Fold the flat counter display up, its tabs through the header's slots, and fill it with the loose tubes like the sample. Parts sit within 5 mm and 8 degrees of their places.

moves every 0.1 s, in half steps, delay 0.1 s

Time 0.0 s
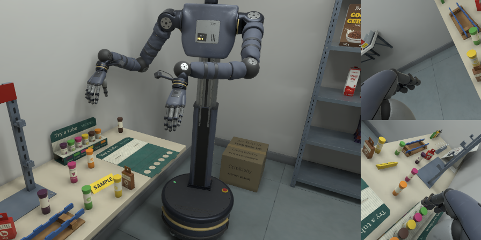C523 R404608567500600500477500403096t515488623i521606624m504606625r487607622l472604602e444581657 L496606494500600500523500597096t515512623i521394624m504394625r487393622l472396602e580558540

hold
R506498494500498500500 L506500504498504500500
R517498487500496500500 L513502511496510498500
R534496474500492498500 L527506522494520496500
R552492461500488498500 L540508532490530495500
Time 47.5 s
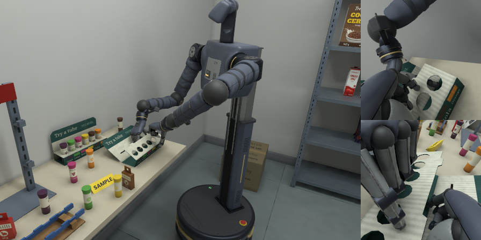C523 R458670562528595484452500412072t513488623i514606623m507543574r490540566l479539560e501634655 L475658554475596514550525417054t515499624i515404625m506456574r490459566l479461560e535568476

R459440508506500508500t502500500 L496520504500496498500i500503500
R442446505505500510500t502499500 L496524506500496498500
R428452502505500510500 L496526504i500504500
R424454502506500508500 L498518500i500504500
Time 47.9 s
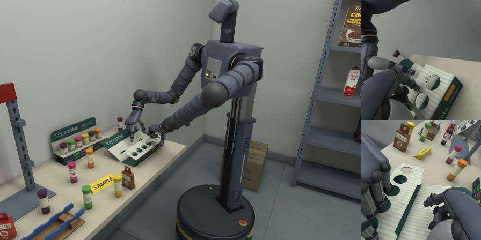C523 R449656564520597489452500412071t514488623i515606623m507543574r490540566l479539560e492630654 L475662555475596514553525419054t515499624i515405625m506456574r490459566l479461560e534571477

R424454500506500508500 L500508498
R438462500504500508500 L500504498i500504501
R456474499504500506500
R478486501502500504500
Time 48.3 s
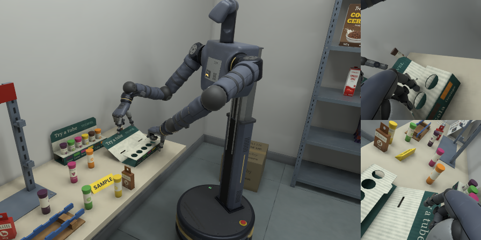C523 R433647564514599492452500412072t515487623i515606623m507543574r490540566l479539560e482624650 L474664555475596514553525419054t515499624i515406625m506456574r490459566l479461560e534574478

Li501504501
R500500500
hold
hold
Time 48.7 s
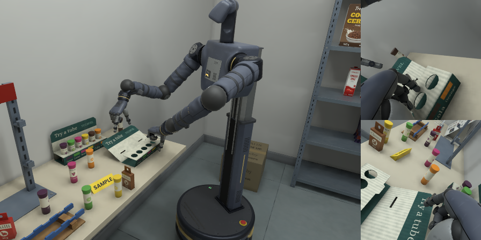C523 R430645564512599493452500412072t515487623i515606623m507543574r490540566l479539560e480622649 L474664555475596514553525419053t515499624i515407625m506456574r490459566l479461560e534574478

hold
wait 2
Li500503500
hold
hold
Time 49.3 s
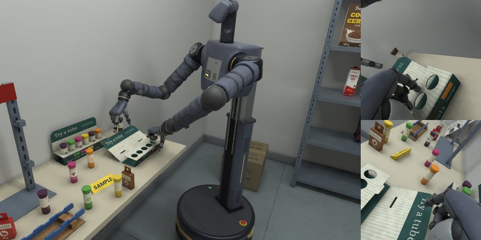C523 R430645564512599493452500412072t515487623i515606623m507543574r490540566l479539560e480622649 L474664555475596514553525419053t515499624i515407626m506456574r490459566l479461560e534574478

hold
hold
hold
hold
hold
hold
hold
Li500502500
hold
Li499502501
hold
hold
Li500501500
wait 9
Li501501499
hold
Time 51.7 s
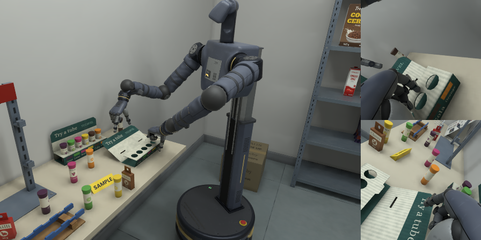C523 R430645564512599493452500412072t515487623i515606623m507543574r490540566l479539560e480622649 L474664555475596514553525419053t515499624i515407626m506456574r490459566l479461560e534574478

hold
hold
Li500501501
hold
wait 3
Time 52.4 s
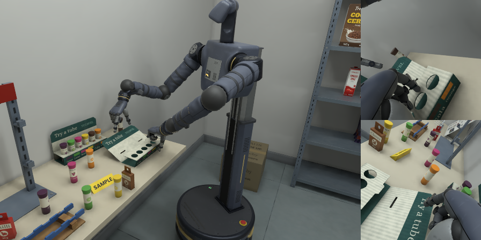C523 R430645564512599493452500412072t515487623i515606623m507543574r490540566l479539560e480622649 L474664555475596514553525419053t515499624i515407625m506456574r490459566l479461560e534574478

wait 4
Li500500501
hold
R498500500t500503501i500492502
R486508505502500502500t500512502i500482502 L498500500500506500500
R471518512504500506500t500511501i500483501 L494500500500512500500i500500499
R457532522504498508500t500512500i500488500 L490500497498518500500i500500499
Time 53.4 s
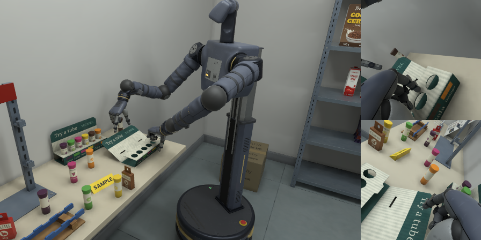C523 R428646565511599494452500412063t515492624i515597625m507543574r490540566l479539560e480622649 L474664555475596514552525418053t515499624i515407626m506456574r490459566l479461560e534574478

R448542525504498508500t500510500 L488498495498524500500
R461552522t500512500i500495500 L488498493500528500500
R483556513502500502500t500505500i500495500 L490498493500528498500
R504544502t500503500 L492498494500524500500
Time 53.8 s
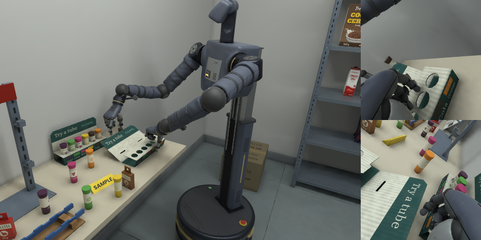C523 R419655569507600496453500412042t515507625i515584625m507543574r490540566l479539560e479621650 L472663554478596518537525410053t515499624i515406625m506456574r490459566l479461560e534576478

R516522497500500500500t500503500 L494498498500518500500e500514504
R525490491496500496500 L496500500
R531462484493500490500t500499500 Li501502500
R537456480491500481500t500504500i500494500m500500499l500500499
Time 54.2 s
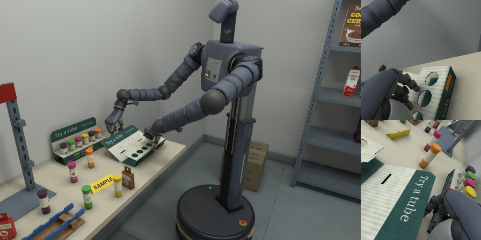C523 R422660569508600496453500412035t515512625i515581625m507543574r490540566l479539560e481623650 L471663553481596521525525406053t515500624i515406625m506456574r490459566l479461560e534578479

R543466476489500477500t501510499i501488499m500500497r500500497l500500497 L500502500
R548488475489500479500t501516498i501484498l501500497 Lt499500500i500501501
R552510473493500486500t501511499i501493499m500500497r500500497
R552526473t499495501i499509501m500500502r500500502l500500502
